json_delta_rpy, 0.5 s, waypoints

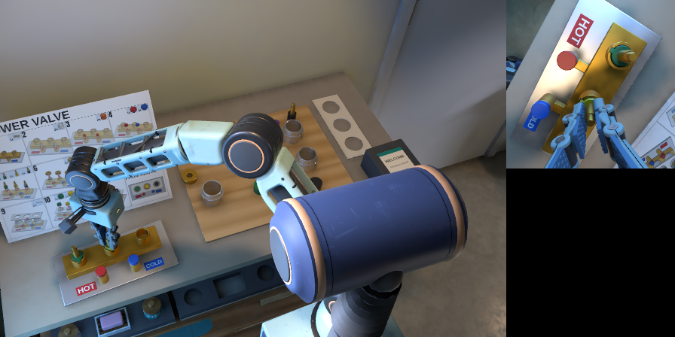R 433 413 81, 1 1 -100, 69 73 1, 12. Base. Camera -262 390 1193, 55 -27 -79, -39 -92 5

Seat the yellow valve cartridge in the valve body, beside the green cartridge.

{"arm": {"position": {"x": 0.0, "y": 0.0, "z": -27.6}, "rotation": {"roll": -0.3, "pitch": 0.4, "yaw": 0.0}, "grip": 0.00}, "base": {"forward": -0.1, "left": -0.1, "turn_left": 0.0}}
